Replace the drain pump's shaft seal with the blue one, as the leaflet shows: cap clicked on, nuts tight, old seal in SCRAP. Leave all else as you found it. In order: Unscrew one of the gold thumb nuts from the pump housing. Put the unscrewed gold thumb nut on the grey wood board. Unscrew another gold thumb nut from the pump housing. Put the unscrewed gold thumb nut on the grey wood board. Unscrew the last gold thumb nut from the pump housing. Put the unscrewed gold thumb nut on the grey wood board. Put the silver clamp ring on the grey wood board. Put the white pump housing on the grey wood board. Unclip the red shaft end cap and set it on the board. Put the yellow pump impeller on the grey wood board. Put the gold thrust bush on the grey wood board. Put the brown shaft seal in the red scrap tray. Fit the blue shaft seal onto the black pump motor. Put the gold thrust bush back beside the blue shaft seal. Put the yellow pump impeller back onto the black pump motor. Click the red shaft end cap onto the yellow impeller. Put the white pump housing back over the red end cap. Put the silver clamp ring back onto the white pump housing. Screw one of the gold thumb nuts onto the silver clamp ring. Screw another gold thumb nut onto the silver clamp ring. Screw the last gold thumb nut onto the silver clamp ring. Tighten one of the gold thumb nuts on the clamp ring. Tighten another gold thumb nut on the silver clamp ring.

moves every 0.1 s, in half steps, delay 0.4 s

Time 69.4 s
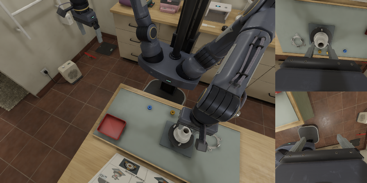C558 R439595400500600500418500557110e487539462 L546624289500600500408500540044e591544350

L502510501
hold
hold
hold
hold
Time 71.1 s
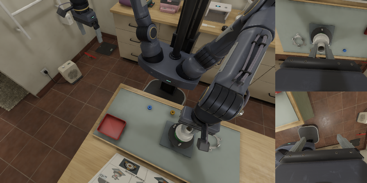C558 R439595400500600500418500557110e487539462 L547619288500600500408500540027e592544351

L564540431
L556558440
L548574449
L532580465e491528467
L521582480
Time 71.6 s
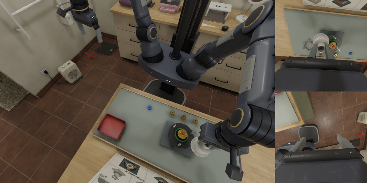C558 R439595400500600500418500557110e487539462 L563623269500600501408500540027e592549342

L510570492
L505558499
L502534501
L501518503499500502513
hold
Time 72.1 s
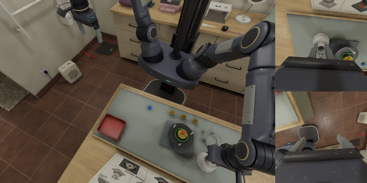C558 R439595400500600500418500557110e487539462 L570643262500600500408500540027e590556333

L502500501
hold
hold
hold
hold
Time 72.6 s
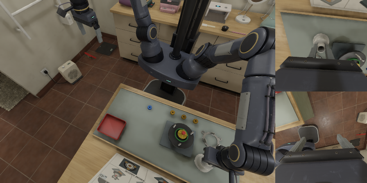C558 R439595400500600500418500557110e487539462 L570647262500600500408500540037e590558332

hold
L501490503
L501482503
L502474501
L499468502
L496454507
L489438515500500500488
L474434533
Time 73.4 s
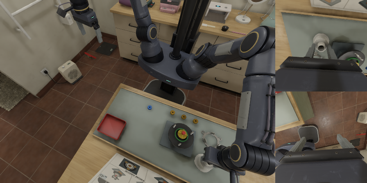C558 R439595400500600500418500557110e487539462 L570644262500600500408500540040e591557333

L455440553
L442458568
L438478575
L440494571
L445500565
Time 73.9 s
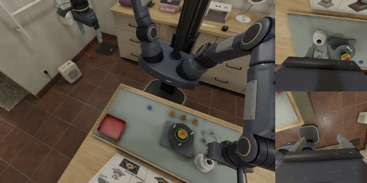C558 R439595400500600500418500557110e487539462 L564630269500600500408500540028e591551340

L456508555
L466514543500500500500
L480516526
L491514511
L500508504
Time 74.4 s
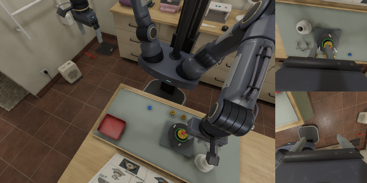C558 R439595400500600500418500557110e487539462 L550628285500600500408500540028e590545348

hold
hold
hold
hold
L500512500
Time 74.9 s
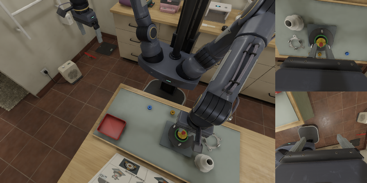C558 R439595400500600500418500557110e487539462 L546631289500600500408500540028e589545349

L500524500
L502524501
L503514502
hold
hold
L500498500500498500480
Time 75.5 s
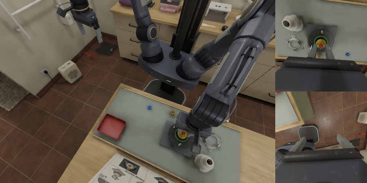C558 R439595400500600500418500557110e487539462 L546635289500600500408500540028e588546348

hold
L501500503500500500500
hold
hold
hold
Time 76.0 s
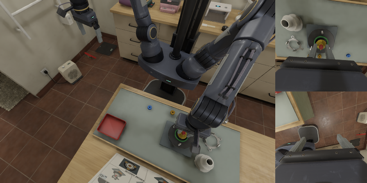C558 R439595400500600500418500557110e487539462 L546636289500600500408500539028e588546348

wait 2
L501488503
L499476502
L483470502
L462478498
L435496497
L416512497
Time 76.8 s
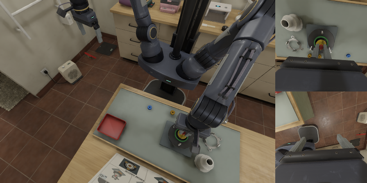C558 R439595400500600500418500557110e487539462 L546635289500600500408500540014e589545348

L409526497
L407534496
L414548496
L428558497
L445570498
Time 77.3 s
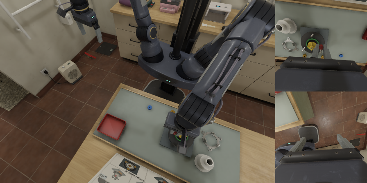C558 R439595400500600500418500557110e487539462 L531633289500600500408500540014e577550344

L463572499
L482564499
L494550499
L500534500
L501518503500500500514
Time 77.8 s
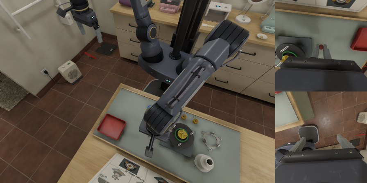C558 R439595400500600500418500557110e487539462 L511649288501600500408500540014e562561338

L502506501
hold
hold
hold
hold
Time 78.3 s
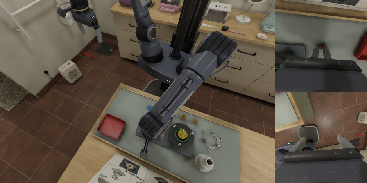C558 R439595400500600500418500557110e487539462 L510659288500600500408500539014e559564336

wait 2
L502486501
L503472502500502500500
L508450502499514502500
L518432501499530502503
L542422504500540500500
